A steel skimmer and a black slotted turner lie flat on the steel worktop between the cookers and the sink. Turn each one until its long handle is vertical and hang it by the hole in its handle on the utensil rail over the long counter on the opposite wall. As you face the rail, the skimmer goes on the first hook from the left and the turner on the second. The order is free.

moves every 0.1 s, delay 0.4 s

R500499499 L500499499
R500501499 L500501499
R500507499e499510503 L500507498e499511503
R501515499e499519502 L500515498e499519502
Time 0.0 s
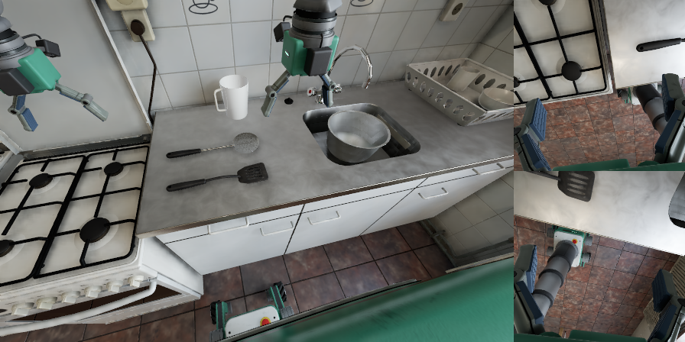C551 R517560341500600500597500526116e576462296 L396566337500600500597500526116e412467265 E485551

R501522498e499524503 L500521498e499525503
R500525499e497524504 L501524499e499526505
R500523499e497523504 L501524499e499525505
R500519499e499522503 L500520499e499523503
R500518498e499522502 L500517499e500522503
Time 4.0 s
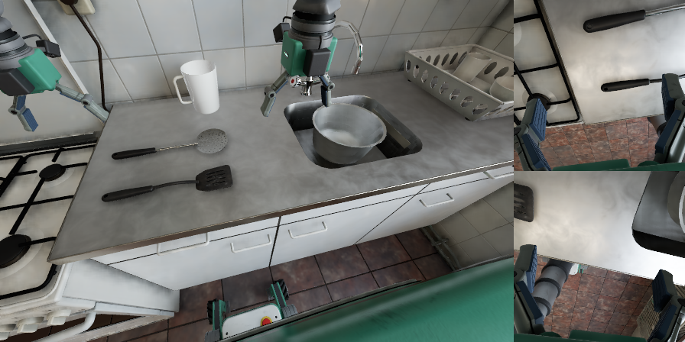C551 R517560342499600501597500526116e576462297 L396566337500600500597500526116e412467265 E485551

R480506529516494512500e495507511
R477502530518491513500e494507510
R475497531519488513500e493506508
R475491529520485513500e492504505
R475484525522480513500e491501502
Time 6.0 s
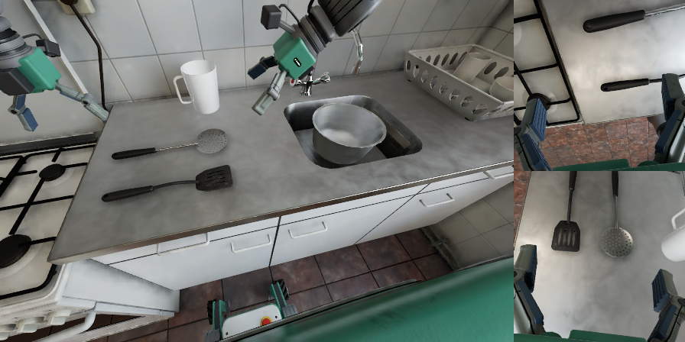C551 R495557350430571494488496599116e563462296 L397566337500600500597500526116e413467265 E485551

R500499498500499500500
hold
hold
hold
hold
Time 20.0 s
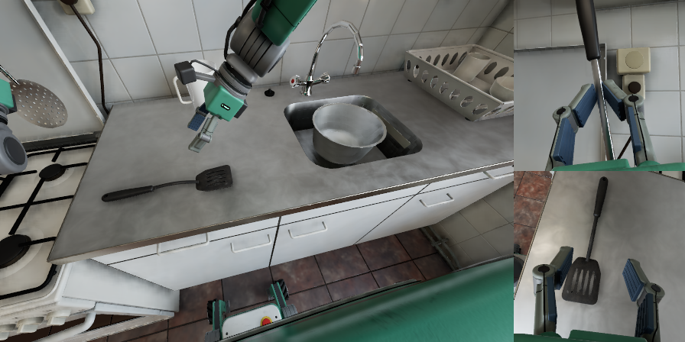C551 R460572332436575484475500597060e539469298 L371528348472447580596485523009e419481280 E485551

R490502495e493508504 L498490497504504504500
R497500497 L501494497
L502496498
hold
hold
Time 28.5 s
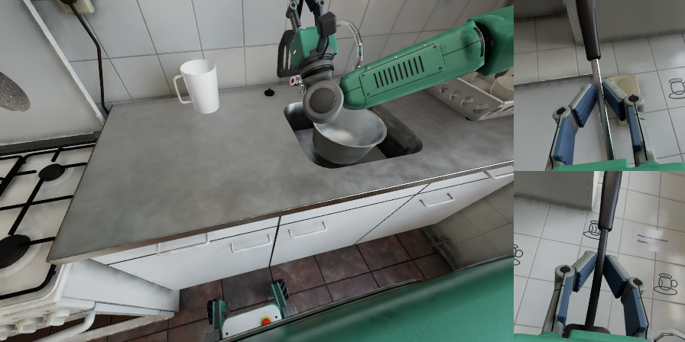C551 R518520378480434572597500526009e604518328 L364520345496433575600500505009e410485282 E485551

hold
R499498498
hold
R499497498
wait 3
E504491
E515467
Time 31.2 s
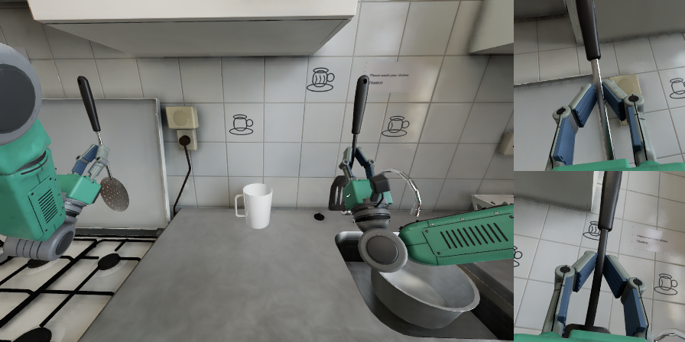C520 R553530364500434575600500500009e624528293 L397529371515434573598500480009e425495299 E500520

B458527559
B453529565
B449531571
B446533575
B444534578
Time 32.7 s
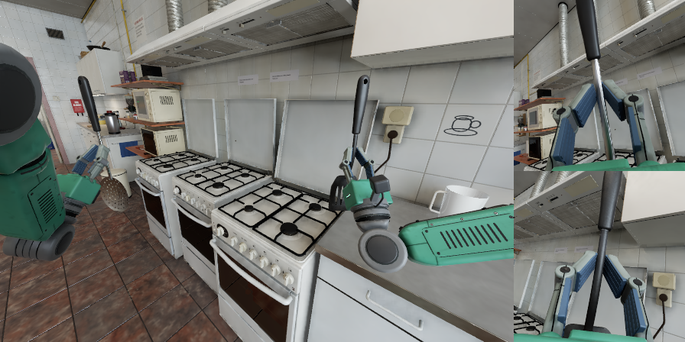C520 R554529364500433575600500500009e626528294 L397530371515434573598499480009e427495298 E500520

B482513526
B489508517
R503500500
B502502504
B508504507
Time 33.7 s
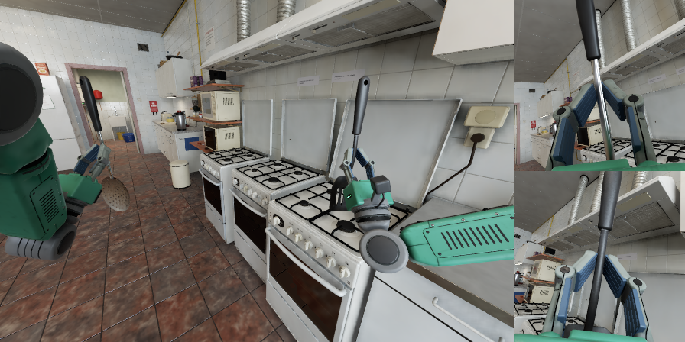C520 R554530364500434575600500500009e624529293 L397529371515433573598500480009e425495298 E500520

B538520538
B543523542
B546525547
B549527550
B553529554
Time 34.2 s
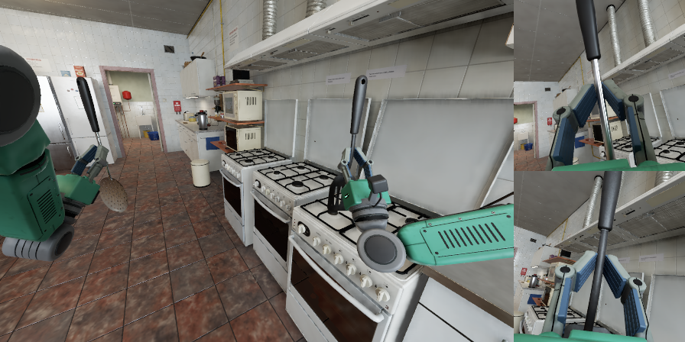C520 R553529364500434575600500500009e625528291 L396529371515434573598500480009e426495298 E500520

B556532556
B558533559
B560534561
B562535563
B562536563
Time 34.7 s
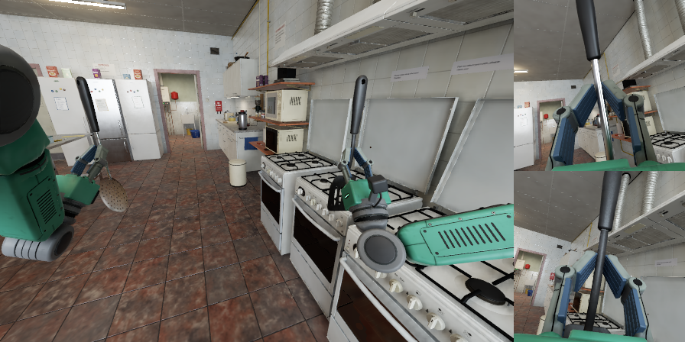C520 R552530364500434575600500500009e625528289 L396529371515434573598500480009e426495297 E500520

B563537565
B564537566
B563536565
B563536564
B562535563
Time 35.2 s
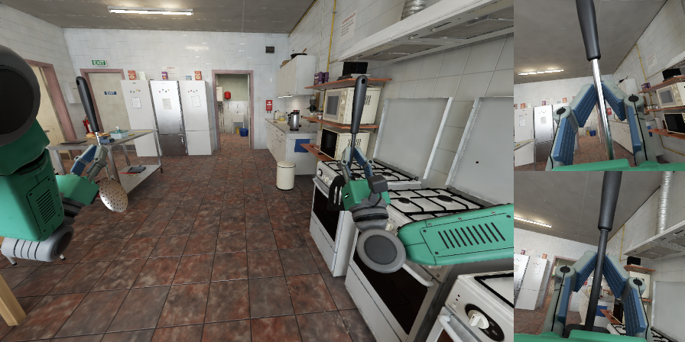C520 R552530364500434575600500500009e626528288 L396529371515434573598500480009e427495297 E500520

B561535562
B558533560
B555531556
B553530554
B550528551
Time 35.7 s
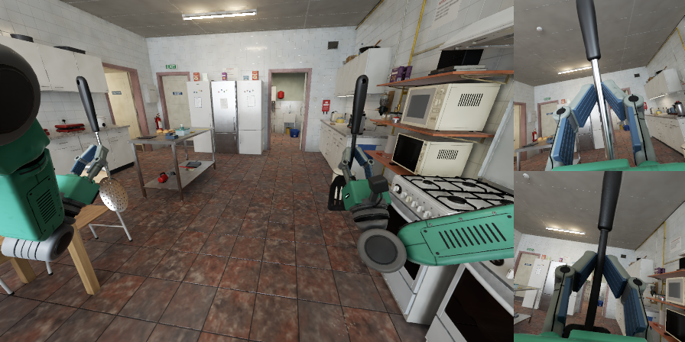C520 R553529364500434575600500500009e626528287 L396529370515434573598500480009e427495296 E500520

B547526547
B542523543
B538521539
B534519535
B530516530
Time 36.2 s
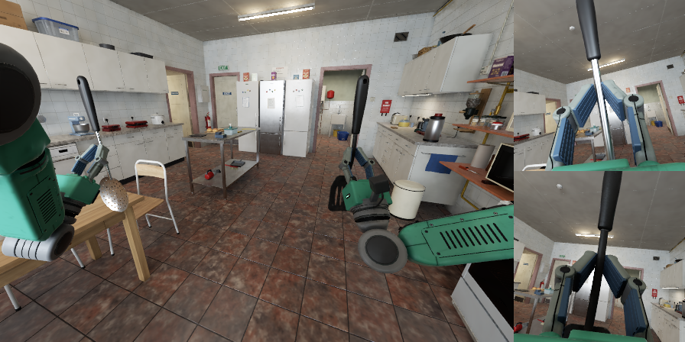C520 R553530364500434575600500500009e627528289 L397530370515434573598500480009e427495297 E500520

R501498498 B525513525
B519510519
B514507514
B509504509
hold
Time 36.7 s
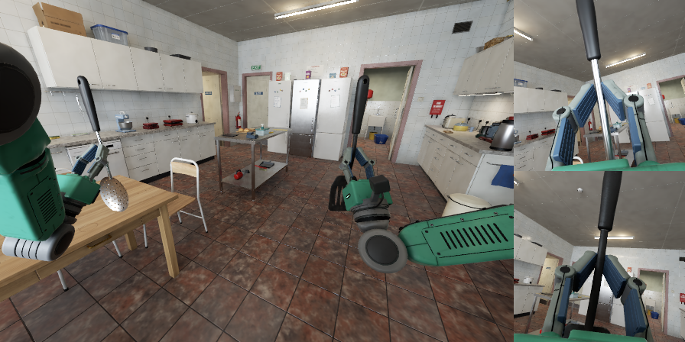C520 R553529364500434575600500500009e625528294 L397530370515434573598499480009e425495298 E500520

hold
hold
hold
hold
hold
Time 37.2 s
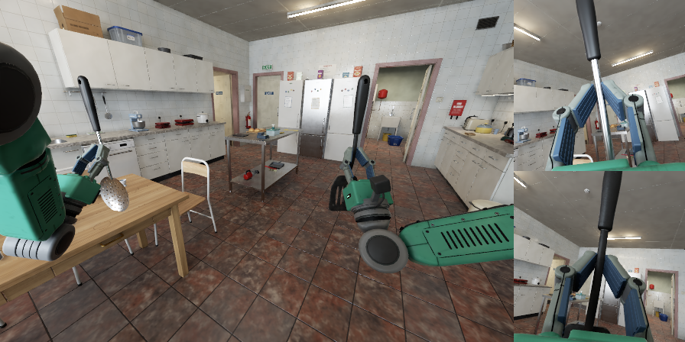C520 R554529364500434575600500500009e625528293 L397530370514433573598499480009e426495298 E500520

hold
hold
hold
hold
hold
B503500500
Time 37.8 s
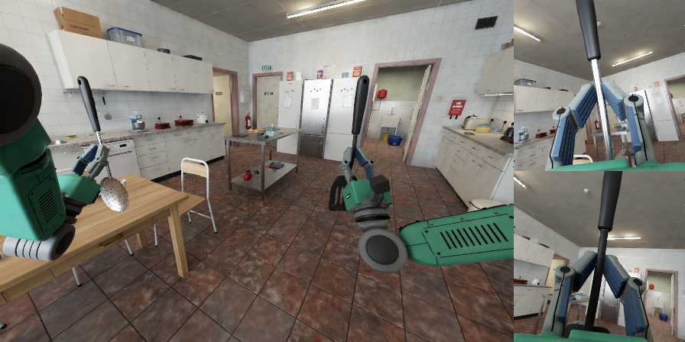C520 R553529364500434575600500500009e624528294 L397529371515433573598500480009e425495298 E500520

B507500500
B511500500
B513500499
B517500499
B521500499
B524500499
B526500499
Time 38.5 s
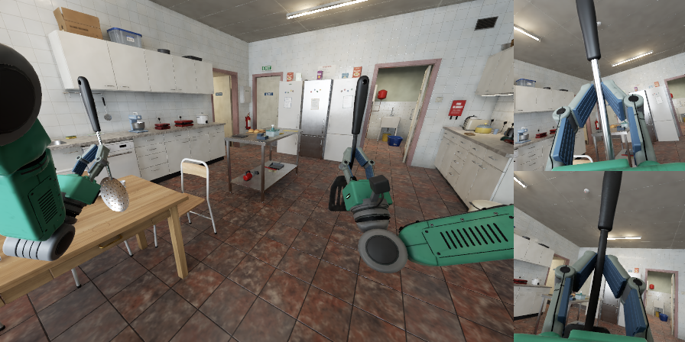C520 R553529364500434575600500500009e624528295 L397529371515433573598500480009e425495300 E500520

B530500499
B534500499
B537500499
B539500499
B542500498
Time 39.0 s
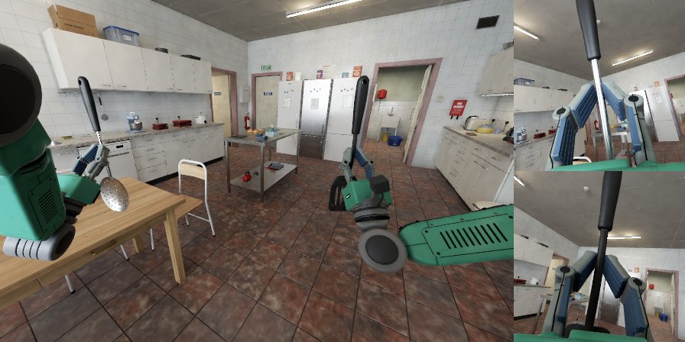C520 R553530364500434575600500500009e624528294 L397529371515433573598500480009e425495298 E500520

B545500498
B548500498
B551500498
B553500498
B555500498
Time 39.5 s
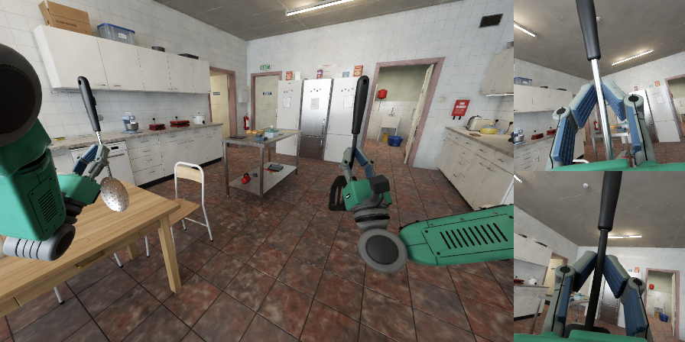C520 R553529364500434575600500500009e624528296 L397529371515433573598500480009e425495301 E500520

B558500498
B560499498
B562499498
B564500498
B566500498
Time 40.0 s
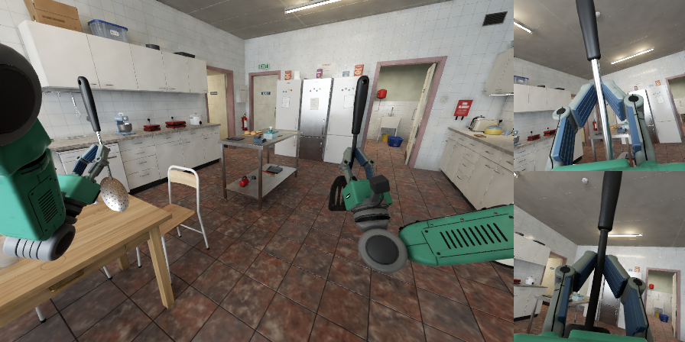C520 R553529364500434575600500500009e624528294 L397529371515433573598500480009e425495298 E500520

B568500497
B569500497
B570500497
B571500498
B573500498
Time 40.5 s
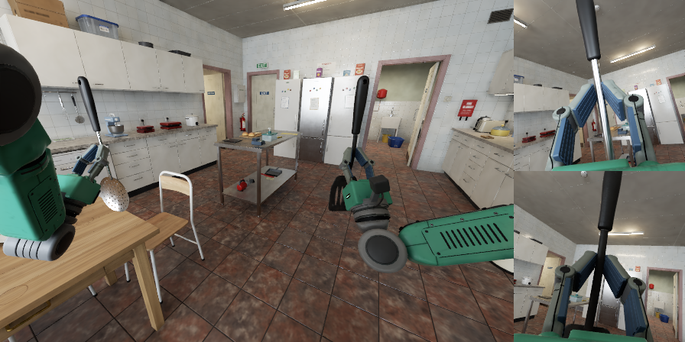C520 R553529364500434575600500500009e624528298 L397529371515433573598500480009e425495302 E500520

B574500497
B575500497
B576500497
B575499497
B576499497
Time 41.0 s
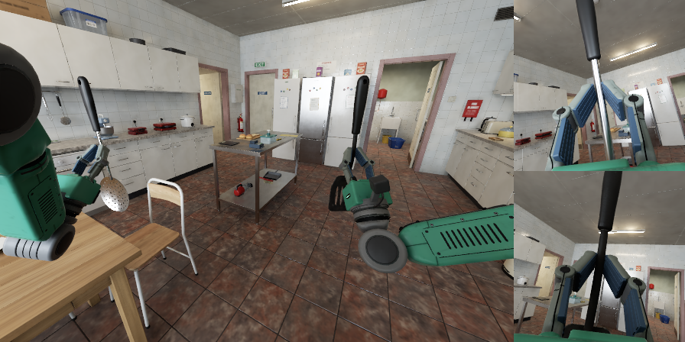C520 R553529364500434575600500500009e624528294 L397529371515433573598500480009e425495299 E500520

B576500498
B577500497
B576500497
B575500497
B575500497
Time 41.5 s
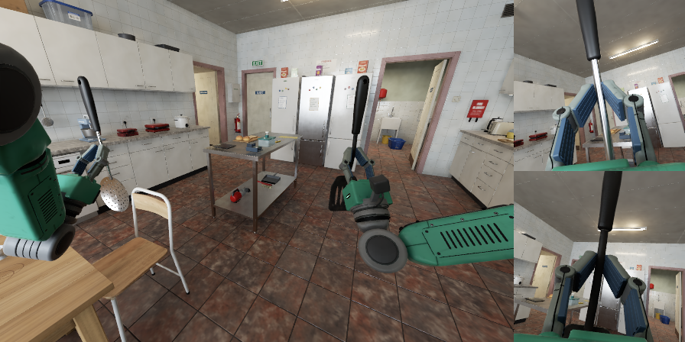C520 R553529364500434575600500500009e624528294 L397529371515433573598499480009e425495298 E500520

B575500497
B574500498
B573500498
B572500497
B571500497
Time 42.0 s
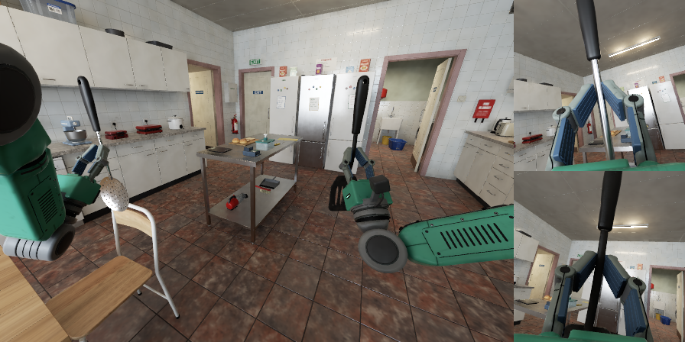C520 R553529364500434575600500500009e624528294 L397529371515433573598499480009e425495298 E500520

B569499498
B567499498
B566500497
B564500497
B563500498
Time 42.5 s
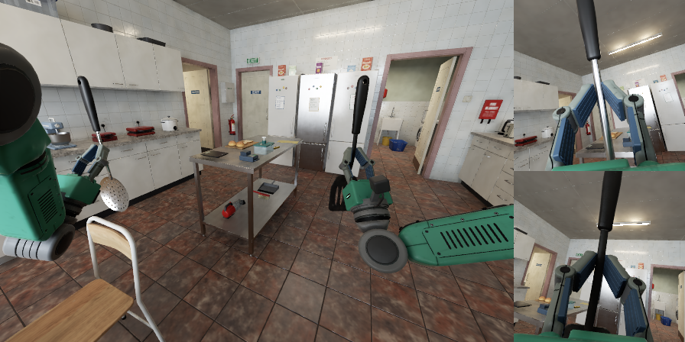C520 R553529364500434575600500500009e624528294 L397529371515433573598499480009e425495298 E500520

B560500498
B558500498
B555500498
B553500498
B550500498
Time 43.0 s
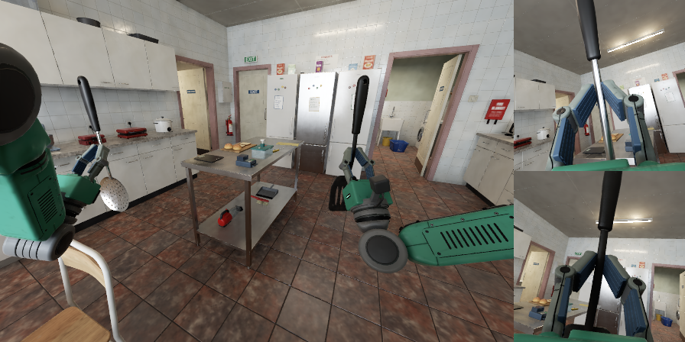C520 R553530364500434575600500500009e624528294 L397529371515434573598499480009e425495298 E500520

B548500498
B546500498
B543500499
B540500499
B536500499
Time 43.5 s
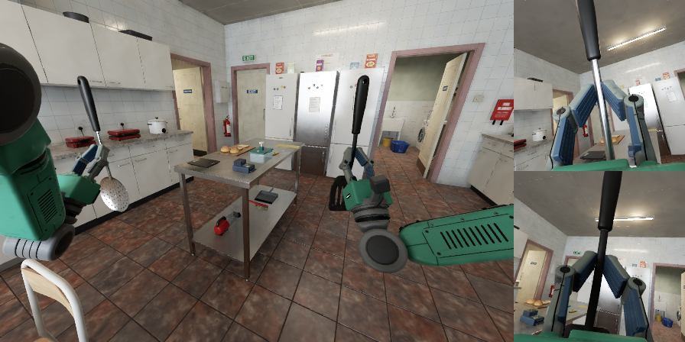C520 R553529364500434575600500500009e624528294 L397529371515433573598500480009e425495298 E500520

B533500499
B530500499
B528500499
B524500499
B520500499
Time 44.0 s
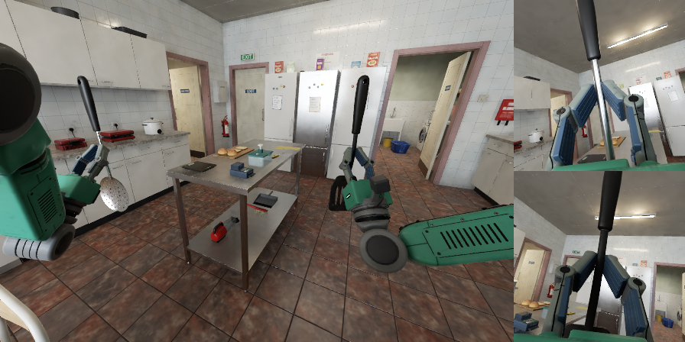C520 R553530364500434575600500500009e624528295 L397529371515433573598500480009e425495300 E500520

B517500499
B514500499
B510500500
B507500500
hold
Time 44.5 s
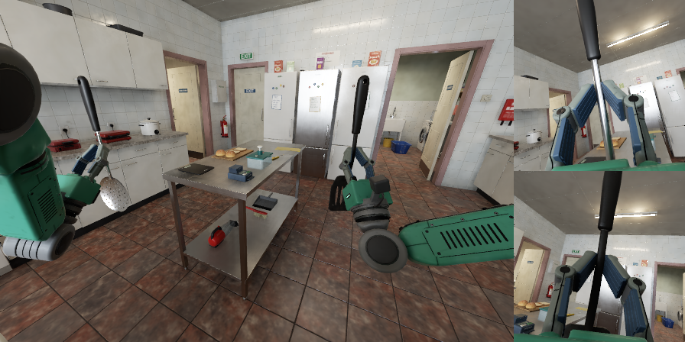C520 R553530364500434575600500500009e624528293 L397530371515434573598500480009e425495298 E500520

B502498502
B505494508
B511489516
B516484525
B521479533
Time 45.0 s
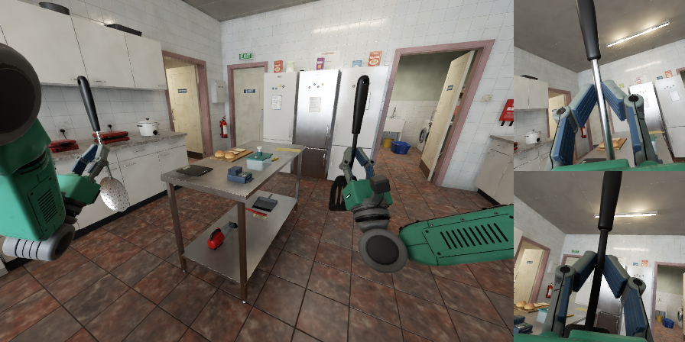C520 R553529364500434575600500500009e624528294 L397529371515433573598500480009e425495298 E500520

B525474540
B530469546
B535466553
B539463560
B542460565
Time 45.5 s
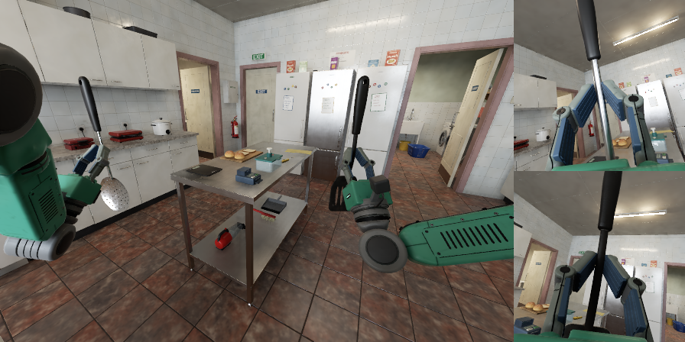C520 R554529364500434575600500500009e626528294 L397530371514433573598499480009e426495299 E500520

B545457568
B548455572
B550453575
B551452577
B552452578
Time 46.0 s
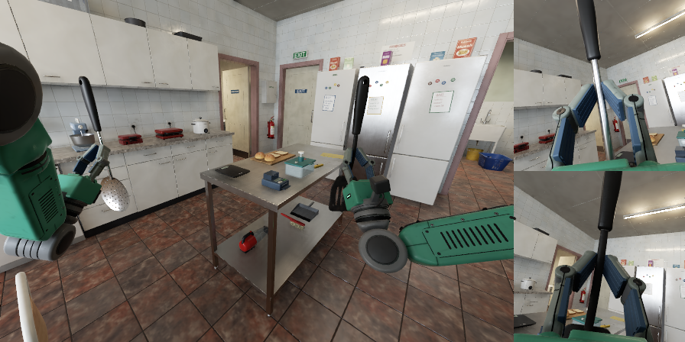C520 R554530364500434575600500500009e625528294 L397529371515434573598500480009e425495298 E500520

B553451579
B551452578
B551452577
B549454574
B547456571
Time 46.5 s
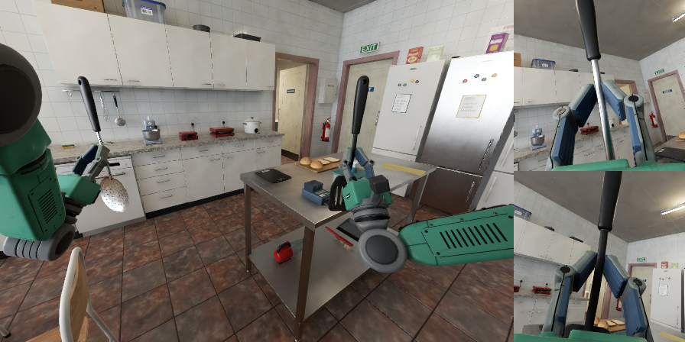C520 R553529364500433575600500500009e624528301 L397529371515434573598500480009e425495299 E500520

B544459567
B541461562
B536464556
B532468551
B528473544
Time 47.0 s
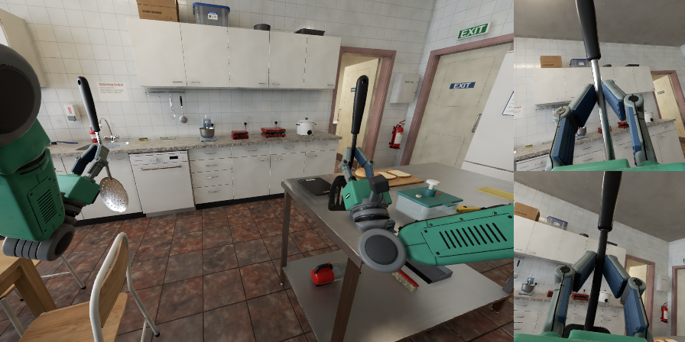C520 R553530364500434575600500500009e623528294 L396529371515434573598500480009e424495298 E500520

B524477536
B518481528
B512486521
B507492513
hold
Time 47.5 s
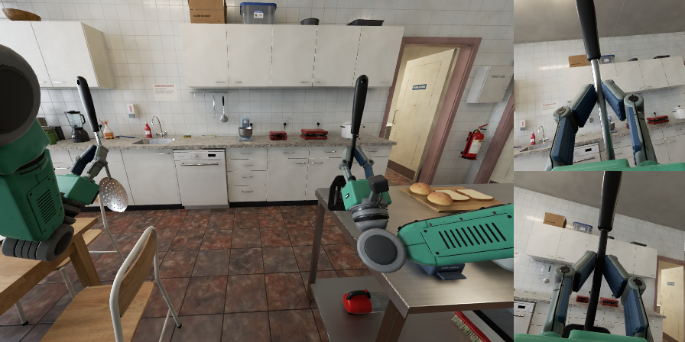C520 R553530364500433575600500500009e622528294 L396529370515434573598500480009e423495298 E500520

hold
hold
B501500500
B504499500
B508499500
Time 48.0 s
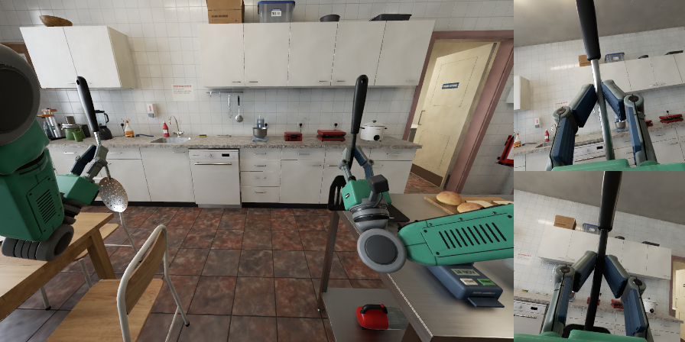C520 R553530364500434575600500500009e622528294 L396529370515433573598500480009e423495298 E500520

B512500500
B516501500
B519501500
B522501500
B526501500
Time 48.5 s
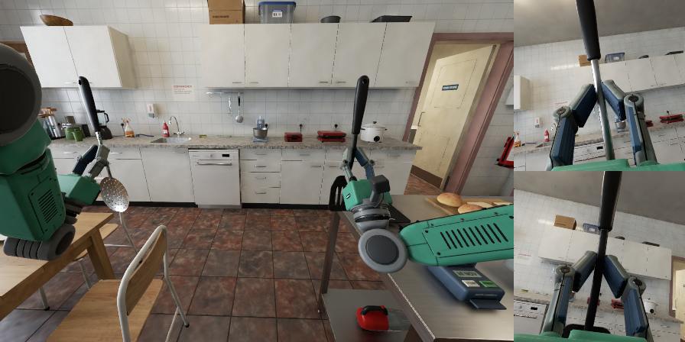C520 R553529364500434575600500500009e624528294 L397529371514433573598499480009e425495299 E500520

B530501499
B534501499
B537502499
B540502499
B543501499
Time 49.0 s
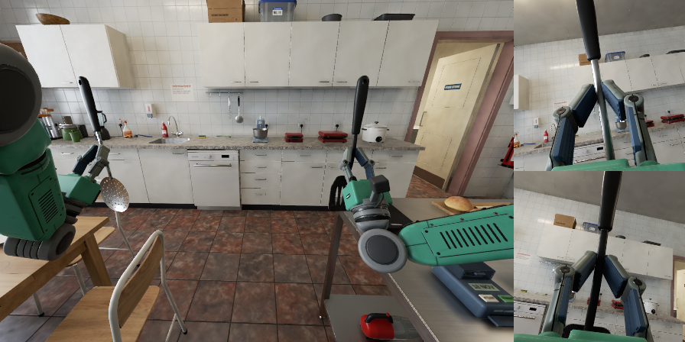C520 R553529364500434575600500500009e624528294 L397529371515433573598500480009e425495299 E500520

B546501500
B549502500
B552502499
B555502499
B557502499
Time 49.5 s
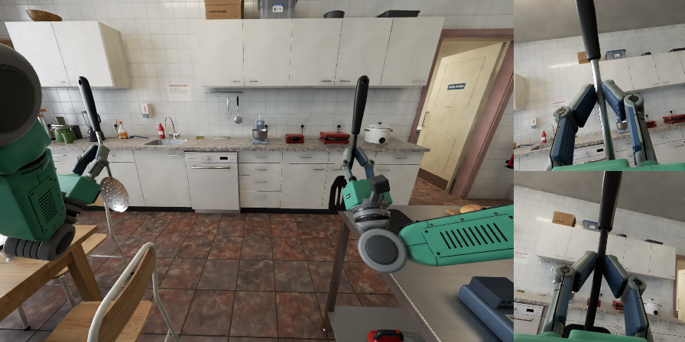C520 R553529364500434575600500500009e624528294 L397529371515433573598499480009e425495299 E500520

B560502499
B562502499
B564503499
B566503499
B569502499
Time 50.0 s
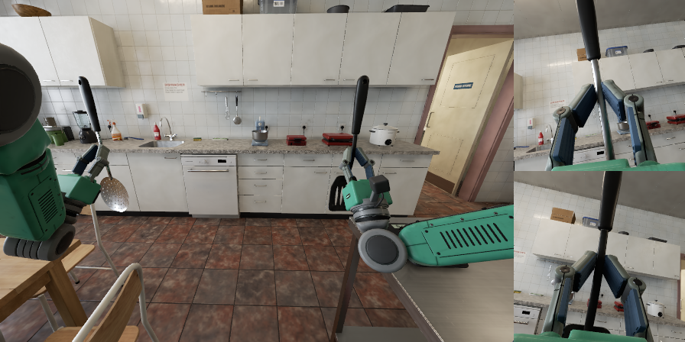C520 R553529364500434575600500500009e624528294 L397529371515433573598500480009e425495299 E500520

B570502499
B571503499
B572503499
B573502499
B574502499
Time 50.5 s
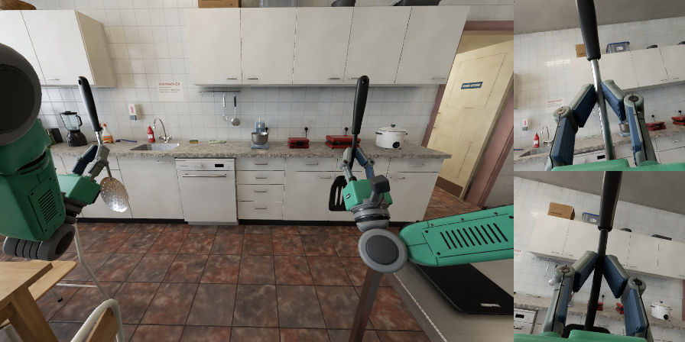C520 R553529364500434575600500500009e624528298 L397529371515433573598500480009e425495303 E500520

B575503498
B575503498
B576503499
B576503499
B576503499
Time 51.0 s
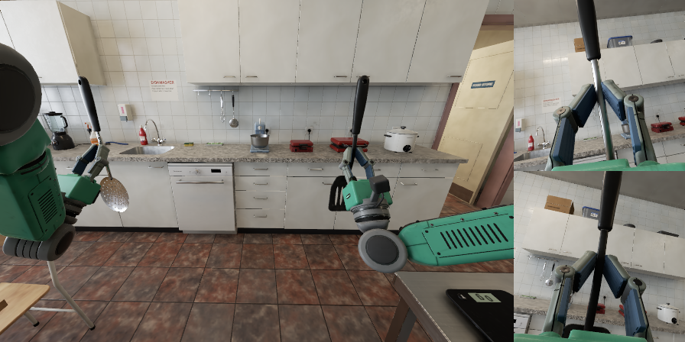C520 R553529364500434575600500500009e624528294 L397529371515433573598499480009e425495298 E500520

B575502499
B576502499
B574503499
B574503499
B572502498
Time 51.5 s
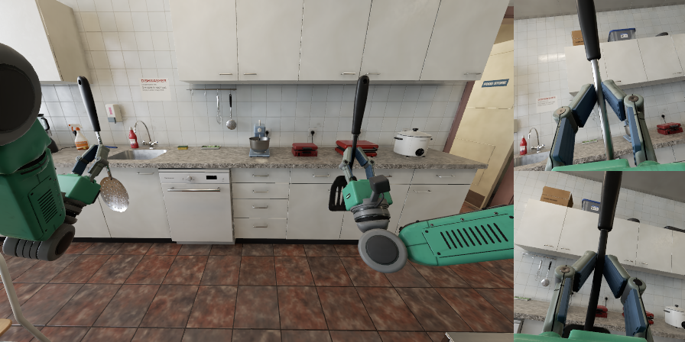C520 R553530364500434575600500500009e624528294 L397530371515434573598500480009e425495298 E500520

B571502498
B570503499
B568503499
B567502499
B565502499
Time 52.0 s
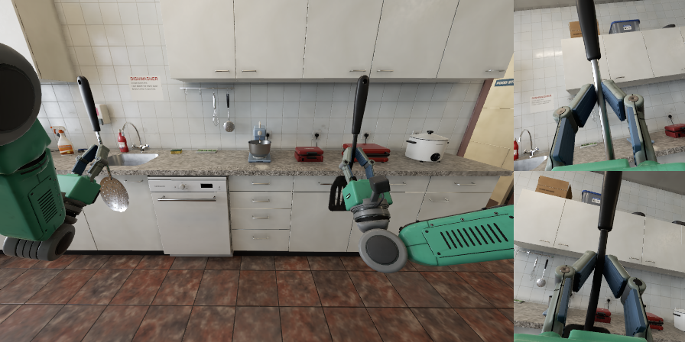C520 R553530364500434575600500500009e624528297 L397530371515434573598499480009e425495302 E500520

B563502499
B560502499
B558502499
B555503499
B553502499
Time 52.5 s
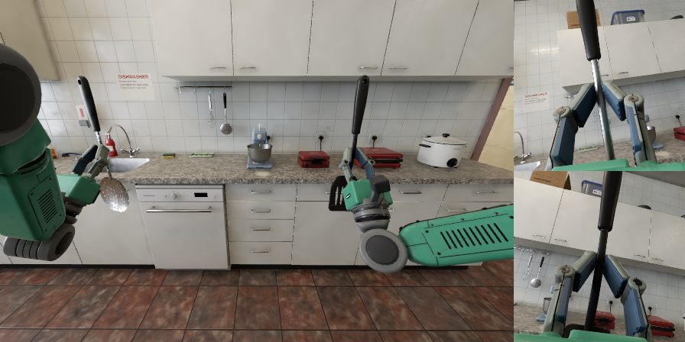C520 R553529364500434575600500500009e624528297 L397530371514433573598499480009e425495302 E500520

B550502499
B547502500
B544502500
B540501499
B538501499
